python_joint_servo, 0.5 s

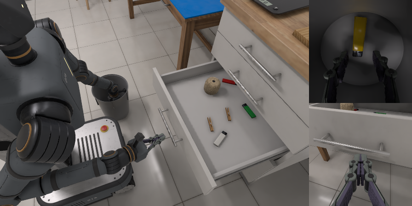R joints -52 0 138 46 -22 -49, 383 -156 496, 91 26 -31, 28 -96 0, 0. L joints 3 18 28 32 -36 -11, 255 402 37, 0 0 -100, 29 -96 0, 50. Torso joints 300. Camera 240 -480 1235, 20 55 -81, 94 -34 0
right.servo_j([-0.905, -0.003, 2.417, 0.805, -0.377, -0.861])
right.gripper.move(0.000)
left.servo_j([0.051, 0.317, 0.495, 0.563, -0.626, -0.194])
left.gripper.move(0.050)
torso.move(0.300)

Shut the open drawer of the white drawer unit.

right.servo_j([-0.820, -0.003, 2.386, 0.713, -0.416, -0.762])
left.servo_j([-0.188, 0.377, 0.967, 0.511, -0.834, 0.009])
